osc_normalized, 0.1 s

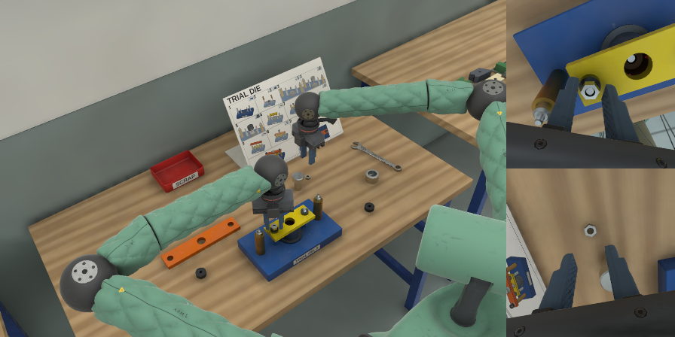R 821 -116 98, 0 0 -100, -98 -18 0, 32. L 596 121 119, 0 0 -100, -41 -91 0, 27. Base. Camera -199 480 1147, 68 -27 -68, -42 -91 -7

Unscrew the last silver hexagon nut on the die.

[0.000, 0.000, 0.000, 0.000, 0.000, 0.000, 0.42, 0.000, 0.000, 0.000, 0.000, 0.001, -0.333, 0.51, 0.000, 0.000, 0.000]
